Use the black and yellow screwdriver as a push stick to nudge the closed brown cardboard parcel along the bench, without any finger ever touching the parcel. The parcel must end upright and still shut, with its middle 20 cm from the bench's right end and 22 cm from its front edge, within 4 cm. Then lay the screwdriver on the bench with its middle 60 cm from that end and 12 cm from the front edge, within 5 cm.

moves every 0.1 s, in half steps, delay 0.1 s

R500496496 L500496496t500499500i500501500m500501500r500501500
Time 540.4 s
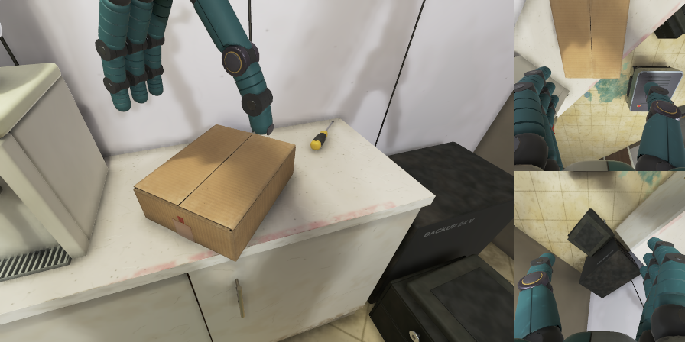C538 R638541314500600500412500548202t500381732i537616735m500616735r463616735e635407211 L473540343500600500588500453202t500620732i537383734m500383734r463383734e495398247

L506496503t500494500i500506500m500506500r500506500
L515500510502500500500t500488500i500512500m500512500r500512500
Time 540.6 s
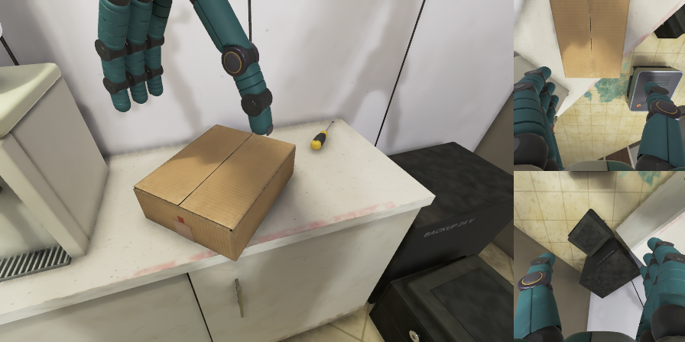C538 R638540314500600500412500548202t500381732i537616735m500616735r463616735e635407211 L473540343500600500588500453202t500618732i537385735m500385735r463385735e495399247

L526504521t500489500i500512500m500512500r500512500
L537506532504500500500t500490500i500511500m500511500r500511500
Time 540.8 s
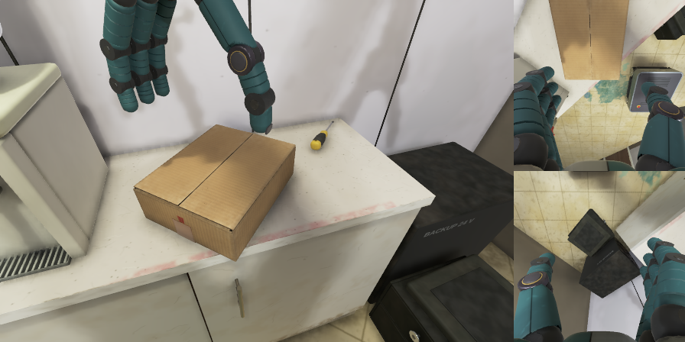C538 R638540314500600500412500548202t500381732i537616735m500616735r463616735e635407211 L475541345500600501588500453190t500611732i537393735m500393735r463393735e495399248

L548510543506500501500t500493500i500511500m500511500r500511500
L559516553508502501500t500494500i500511500m500511500r500511500
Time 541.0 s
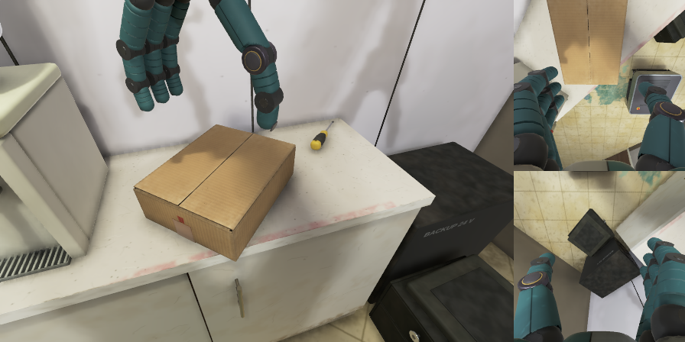C538 R638540314500600500412500548202t500381732i537616735m500616735r463616735e635407211 L480543351500600502588501453175t500604732i537401735m500401735r463401735e498401252

L566518559508502501500t500494500i500511500m500511500r500511500
L570520564510500501500t500493500i500511500m500511500r500511500
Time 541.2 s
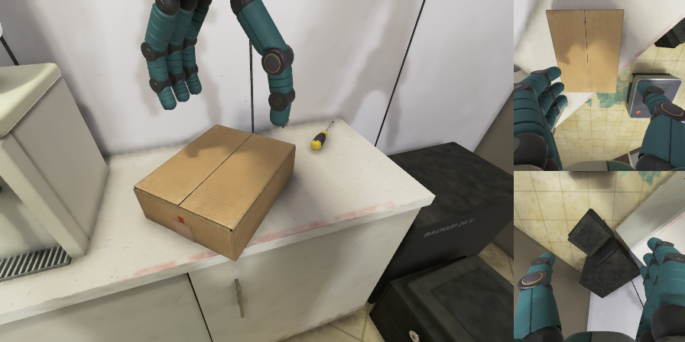C538 R638540314500600500412500548202t500381732i537616735m500616735r463616735e635407211 L486544356500600504588502452167t500602733i537406735m500406735r463406735e500403254

L570524564514500500500t500492500i500511500m500511500r500511500
L568526564514502500500t500491499i500511500m500511500r500511500
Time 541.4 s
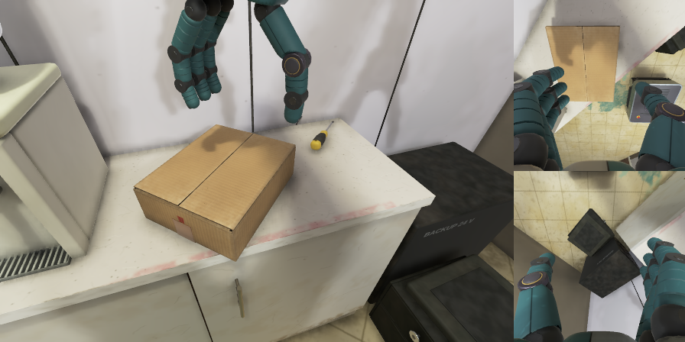C538 R638540314500600500412500548202t500381732i537616735m500616735r463616735e635407211 L493547364500600507588503453157t500598733i537413735m500413735r463413735e503407258

L566528561514502502500t500491499i500512500m500512500r500512500
L568530562516500500500t500491499i500512500m500512500r500512500
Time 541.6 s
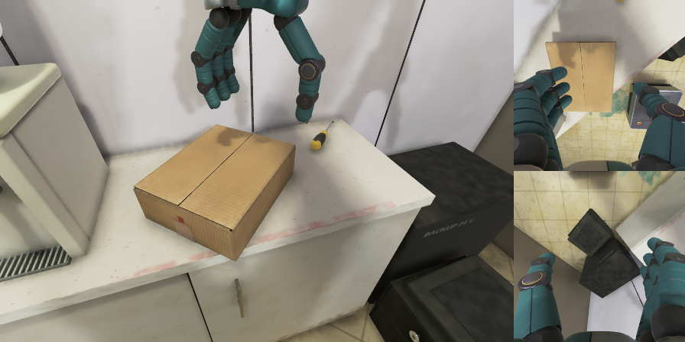C538 R638540314500600500412500548202t500381732i537616735m500616735r463616735e635406211 L501551371500599510588505452144t500592732i537420735m500420735r463420735e507410262

L568534560516500500500t500490500i500512500m500512500r500512500
L566536559516502500500t500490500i500512500m500512500r500512500
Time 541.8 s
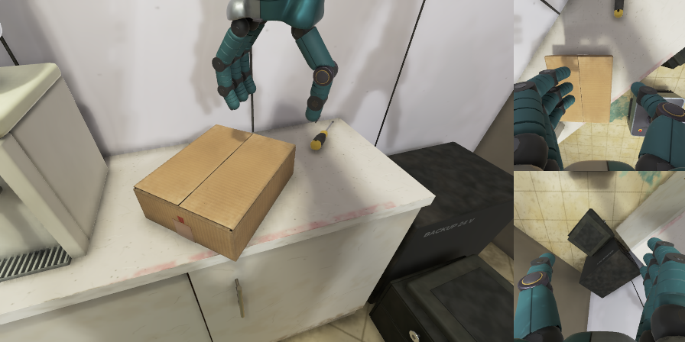C538 R638540314500600500412500548202t500381732i537616735m500616735r463616735e635406211 L510556380500599516588507453129t500586732i537429735m500429735r463429735e513416267

L564538559516502500500t500489500i500512500m500512500r500512500
L562540559516500500500t500488500i500512500m500512500r500512500
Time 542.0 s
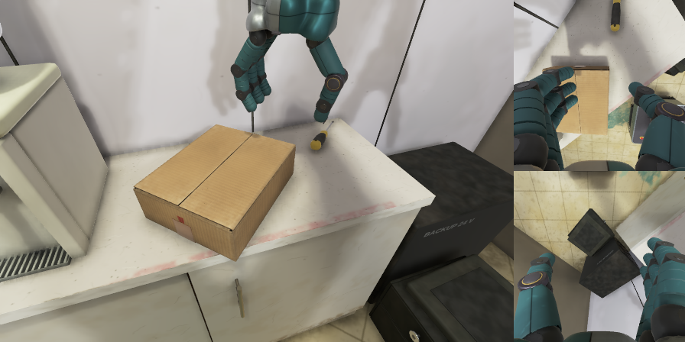C538 R638540314500600500412500548202t500381732i537616735m500616735r463616735e635406211 L517561387500598520587510452116t500580732i537436735m500436735r463436735e517421271

L562542559514500500500t500488500i500512500m500512500r500512500
L562544559514500500500t500489500i500512500m500512500r500512500
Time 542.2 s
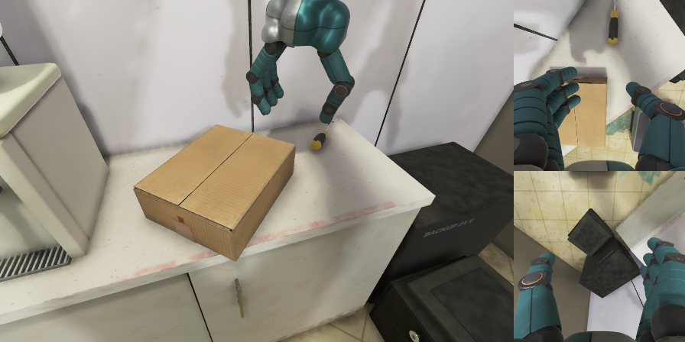C538 R638540314500600500412500548202t500381732i537616735m500616735r463616735e635406211 L524566394500597523587511453102t500573732i537443735m500443735r463443735e521427275

L560546559514500500500t500488500i500512500m500512500r500512500
L560548557514500500500t500488500i500512500m500512500r500512500
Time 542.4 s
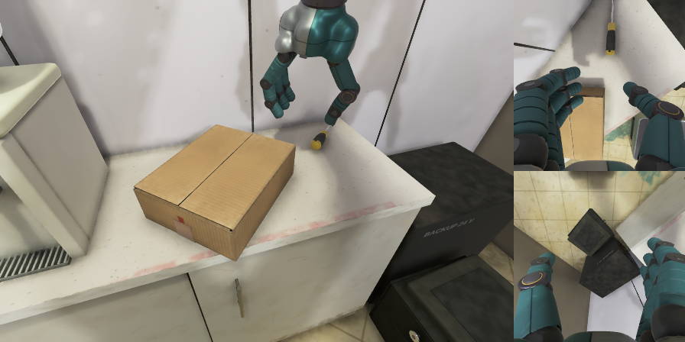C538 R638540314500600500412500548202t500381732i537616735m500616735r463616735e635406211 L531571401500596527587513453088t500567732i537451735m500451735r463451735e526434279

L558548555514500500500t500488500i500512500m500512500r500512500
L557548552512500499500t500488500i500506500m500506500r500506500
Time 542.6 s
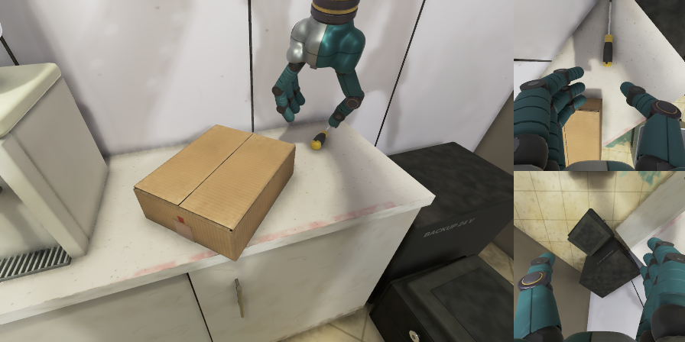C538 R638540314500600500412500548202t500381732i537616735m500616735r463616735e635406211 L537577408500596530588514454074t500560732i537458735m500458735r463458735e530442282

L551542548510500499500t500488500i500505500m500505500r500505500
L542534541510500501500t500488500
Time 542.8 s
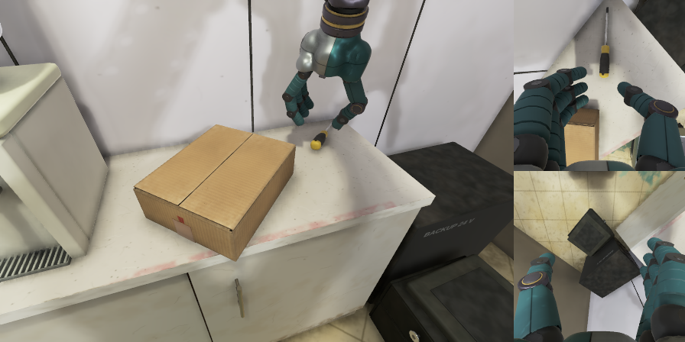C538 R638540314500600500412500548202t500381732i537616735m500616735r463616735e635406211 L542581412501595531588514454066t500555732i537461735m500461735r463461735e532447284

L529524529t500488500
L520514518508500499500t500497499i500502499m500502499r500502499
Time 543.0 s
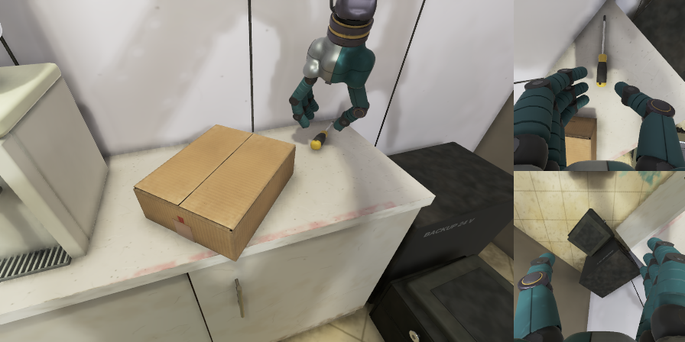C538 R638541314500600500412500548202t500381732i537616735m500616735r463616735e635406211 L546585417500595532588516454058t500548732i537462735m500462735r463462735e536455286

L509506509t500491497i500506498m500506498r500506498
Lt500496500i500499500m500499500r500499500
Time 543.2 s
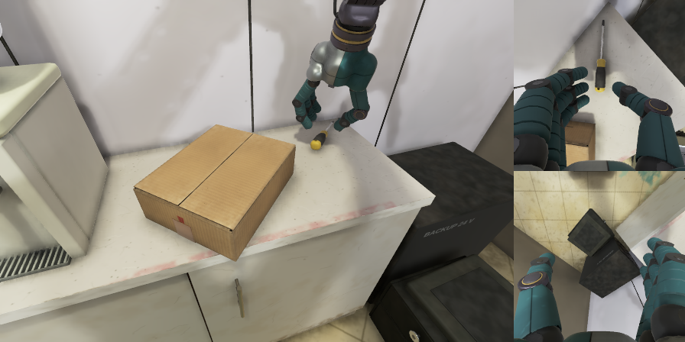C538 R638540314500600500412500548202t500381732i537616735m500616735r463616735e635406211 L548587419500594534588516455051t500544731i537464734m500464734r463464734e538460287

Lt500494499i500502500m500502500r500502500
Lt500490498i500504499m500504499r500504499
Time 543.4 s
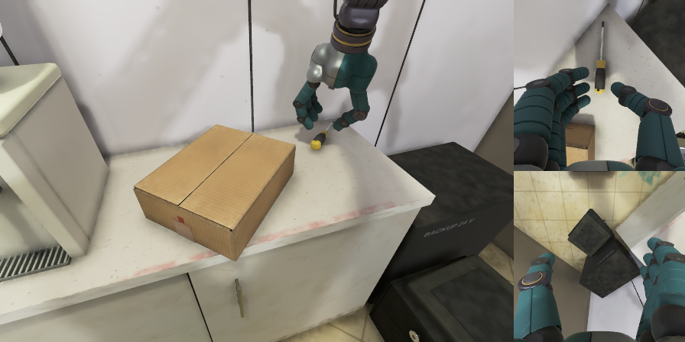C538 R638540314500600500412500548202t500381732i537616735m500616735r463616735e635406211 L548587419500594535588517455048t500541731i537465734m500465734r463465734e538460287

L500496496t500501500i500499500m500499500r500499500
L500496496t500502502i500497501m500497501r500497501
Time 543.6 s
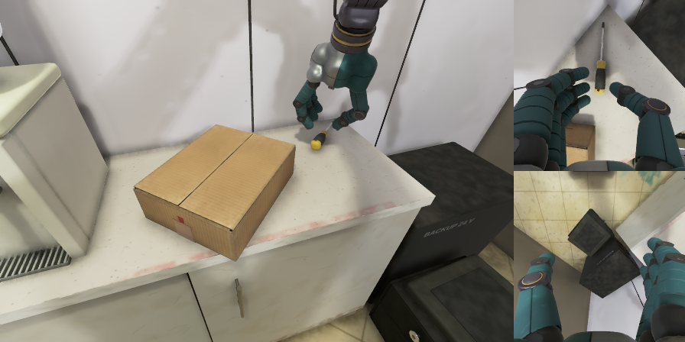C538 R638540314500600500412500548202t500381732i537616735m500616735r463616735e635406211 L548587419501594535588517455040t500536730i537467733m500467733r463467733e538459286

L500494496t500504502
L501490494
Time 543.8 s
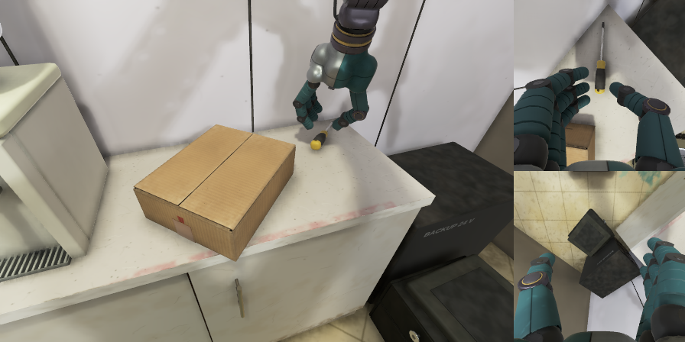C538 R638540314500600500412500548202t500381732i537616735m500616735r463616735e635406211 L548587419501594535588517455047t500539731i537464734m500464734r463464734e538459286

hold
hold
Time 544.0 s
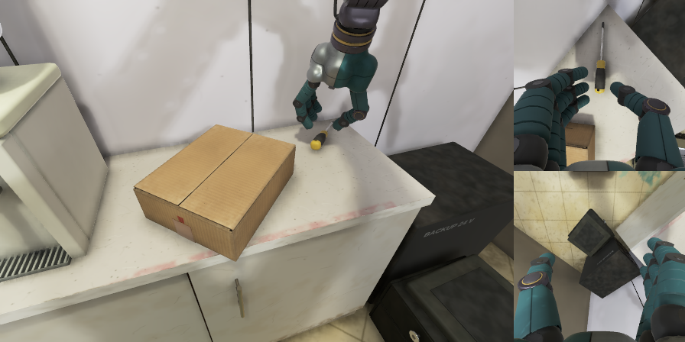C538 R638540314500600500412500548202t500381732i537616735m500616735r463616735e635406211 L548587419501594535588517455048t500540732i537463735m500463735r463463735e538458286

hold
L498506500
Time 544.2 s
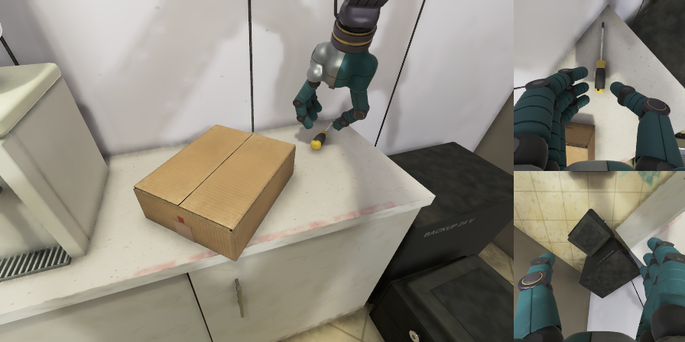C538 R638540314500600500412500548202t500381732i537616735m500616735r463616735e635406211 L548587419501594535588517455048t500540732i537463735m500463735r463463735e538458286

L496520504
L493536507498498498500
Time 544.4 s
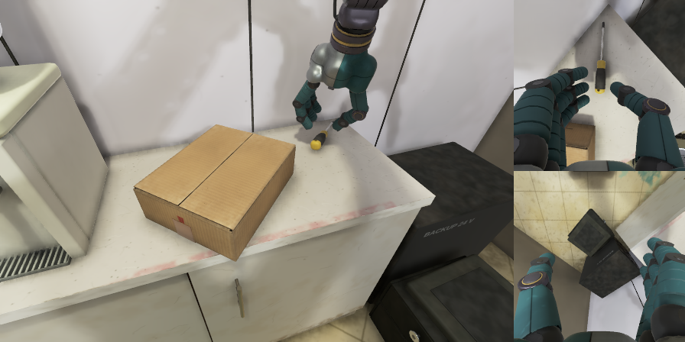C538 R638540314500600500412500548202t500381732i537616735m500616735r463616735e635406211 L548588419500594535588517455048t500540732i537463735m500463735r463463735e537459286

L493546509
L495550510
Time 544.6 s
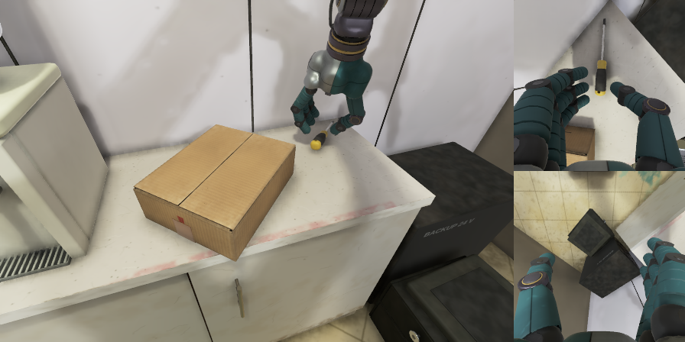C538 R638540314500600500412500548202t500381732i537616735m500616735r463616735e635406211 L547593421501594534588515455048t500540732i537463735m500463735r463463735e537465288

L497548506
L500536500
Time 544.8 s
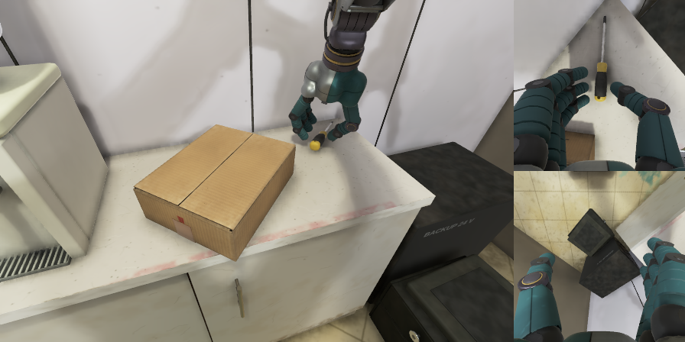C538 R638540314500600500412500548202t500381732i537616735m500616735r463616735e635406211 L547599422501594533588515455048t500540732i537463735m500463735r463463735e537473289

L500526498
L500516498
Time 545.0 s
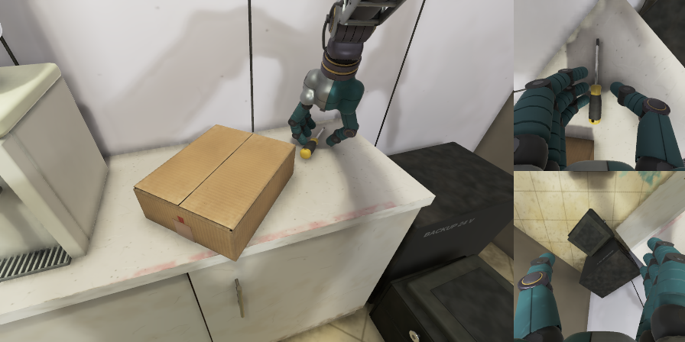C538 R638540314500600500412500548202t500381732i537616735m500616735r463616735e635406211 L547604422501594534588515455048t500540732i537463735m500463735r463463735e537479289

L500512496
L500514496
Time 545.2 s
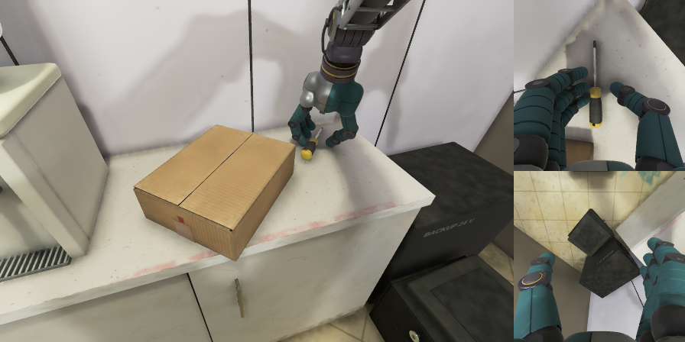C538 R638540313500600500412500548202t500381732i537616735m500616735r463616735e635406211 L547604422502594534588515455048t500539731i537463735m500463735r463463735e536479289

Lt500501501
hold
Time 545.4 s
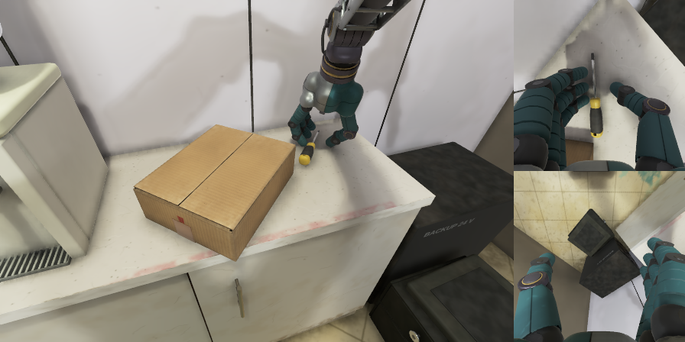C538 R638540313500600500412500548202t500381732i537616735m500616735r463616735e635406211 L547604422502594534588515455047t500539731i537463735m500463735r463463734e536480289

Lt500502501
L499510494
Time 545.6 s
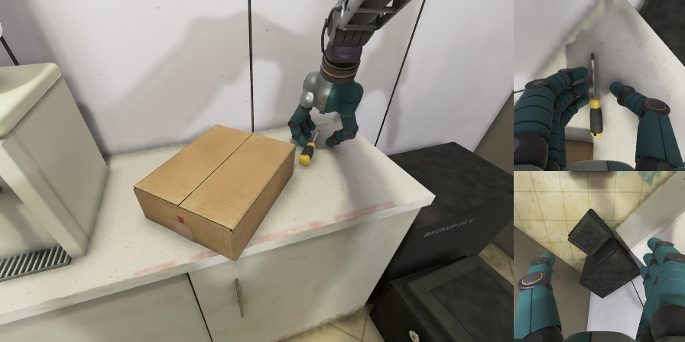C538 R638540313500600500412500548202t500381732i537616735m500616735r463616735e635407211 L547604422502594534588515455047t500539731i537463735m500463735r463463734e536481289

L499502490
L500488486t500503501
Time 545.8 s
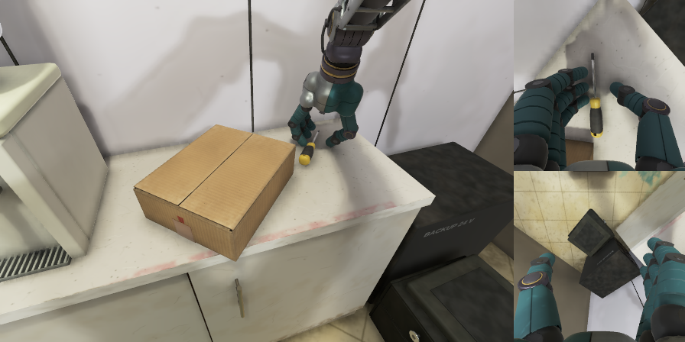C538 R638540314500600500412500548202t500381732i537616735m500616735r463616735e635407211 L547604422502594534588515455047t500539731i537463735m500463735r463463734e536480289

L498464478500500500500t500503502
L493442469498498500500t500502501
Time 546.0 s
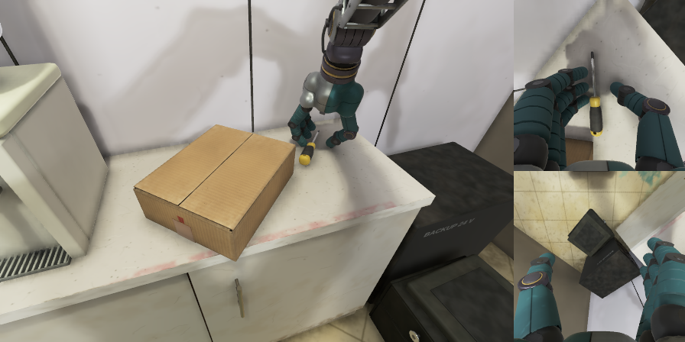C538 R638541314500600500412500548202t500381732i537616735m500616735r463616735e635407211 L547604421502594534588515455049t500540732i537463735m500463735r463463735e536477289

L477446455486494500500t500499500
L462468444474492503500
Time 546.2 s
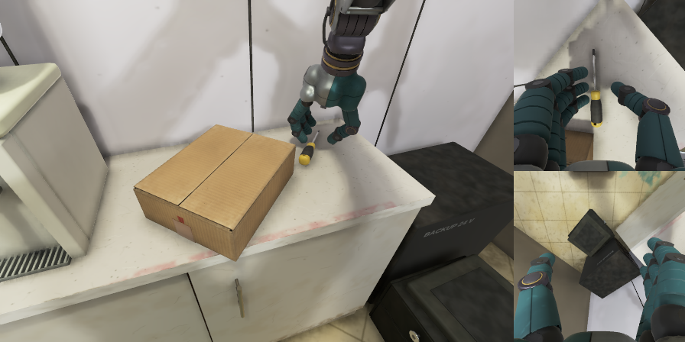C538 R638540314500600500412500548202t500381732i537616735m500616735r463616735e635407211 L545597418502594533589514456050t500542733i537463735m500463735r463463735e536467288

L452486443468492503500
L455496447470492501500
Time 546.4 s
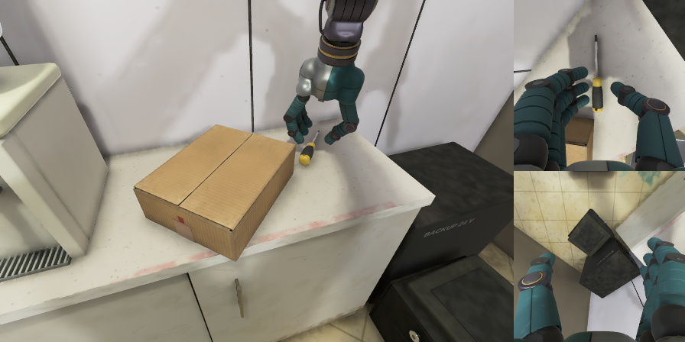C538 R638540314500600500412500548202t500381732i537616735m500616735r463616735e635406211 L539595410499598521591509459049t500541732i537463735m500463735r463463735e533466288

L468518462478494502500
L484536480488496501500
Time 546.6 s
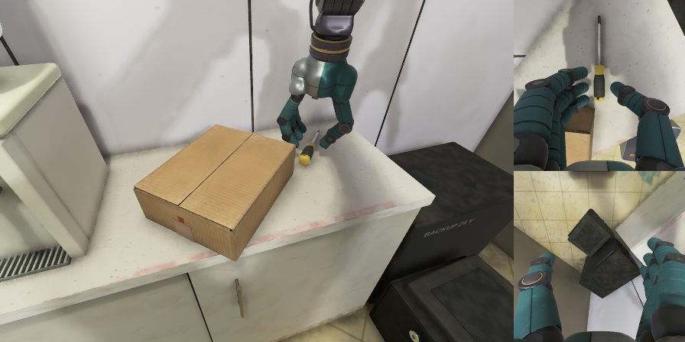C538 R638541314500600500412500548202t500381732i537616735m500616735r463616735e635406211 L536596406499599514591507460049t500540732i537463735m500463735r463463735e532468288

L497542492
L498532498
